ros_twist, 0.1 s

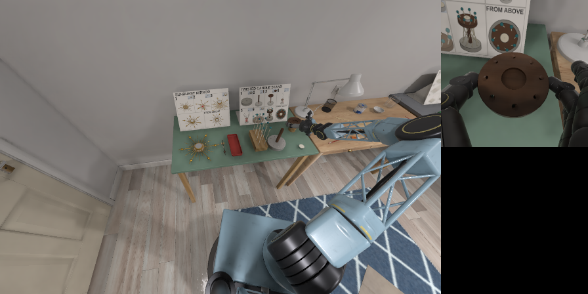R 940 -207 884, 79 31 -53, 37 -93 0, 106, tips 0 -67 176, 30 95 176, 0 62 178, -30 96 175. Base. Camera 13 216 1671, 60 11 -79, 18 -98 0

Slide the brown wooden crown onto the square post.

twist: {linear: {x: -0.115, y: 0.091, z: 0.174}, angular: {x: 0.00, y: 0.00, z: 0.00}}
gripper: {position: 0.090}
thumb: {thumb_x: 0.000, thumb_y: 0.000, thumb_z: 0.000}
index: {index_x: 0.000, index_y: 0.000, index_z: 0.000}
middle: {middle_x: 0.000, middle_y: -0.011, middle_z: 0.000}
ring: {ring_x: 0.000, ring_y: 0.000, ring_z: 0.000}
cmd_vel: {linear: {x: 0.000, y: 0.000}, angular: {z: 0.00}}
